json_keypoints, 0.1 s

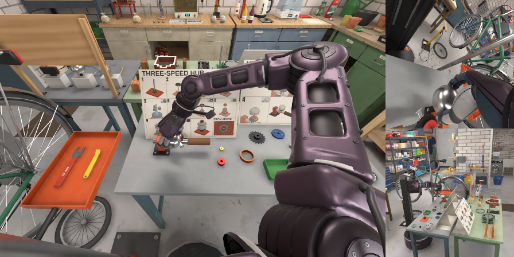R 447 -123 141, 27 2 -96, -38 92 -9, 51, tips 13 7 104, 20 71 105, 5 70 105, -9 36 47, -18 35 43. Base. Head -27 47. Camera 122 -38 552, 61 -31 -73, -45 -89 0
{"arm": {"points": [415.2, -125.1, 256.8, 460.9, -155.6, 144.3, 433.8, -90.0, 138.1], "thumb": [12.9, 6.8, 104.5], "index": [19.9, 70.7, 105.1], "middle": [4.9, 70.5, 104.9], "ring": [-8.6, 35.7, 46.8], "little": [-18.4, 35.1, 42.8]}, "base": [0.0, 0.0, 0.000], "head": [-0.470, 0.821]}

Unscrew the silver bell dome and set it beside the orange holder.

{"arm": {"points": [390.2, -114.5, 237.6, 433.8, -137.0, 124.5, 420.7, -82.4, 122.6], "thumb": [13.8, 25.7, 102.5], "index": [19.0, 60.7, 104.4], "middle": [5.3, 62.2, 103.2], "ring": [-8.8, 35.5, 46.9], "little": [-18.0, 35.1, 42.7]}}
